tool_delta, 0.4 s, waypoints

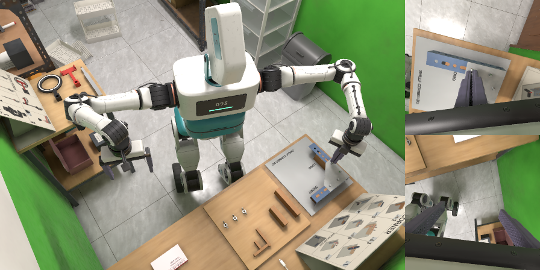R -245 1016 489, 0 100 0, -98 0 -21, 128. L 588 1211 647, -1 100 0, 85 1 -53, 3. Base. Camera 1312, 1 84 54, 100 -1 0

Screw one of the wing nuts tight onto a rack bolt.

R500500500 L502501505499500500498
